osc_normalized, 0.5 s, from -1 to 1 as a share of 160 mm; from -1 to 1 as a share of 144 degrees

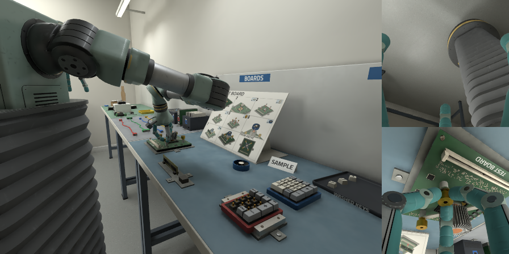R 438 -345 50, 27 -7 -96, 84 50 20, 15, tips 0 -14 143, 13 7 144, -15 11 147. L 444 90 283, 0 0 -100, 0 -100 0, 142, tips 0 82 147, 71 -41 147, -71 -41 147. Base. Camera -410 -476 300, 97 2 -22, 1 -100 -1

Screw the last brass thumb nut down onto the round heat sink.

[-0.001, -0.002, 0.001, -0.117, 0.030, 0.401, 0.75, 0.000, -0.011, 0.004, 0.020, 0.006, 0.007, -0.024, 0.022, 0.010, 0.000, -0.002, 0.000, 0.000, 0.000, 0.000, -1.00, 0.000, 0.000, 0.000, 0.000, 0.000, 0.000, 0.000, 0.000, 0.000, 0.000, 0.000, 0.000]
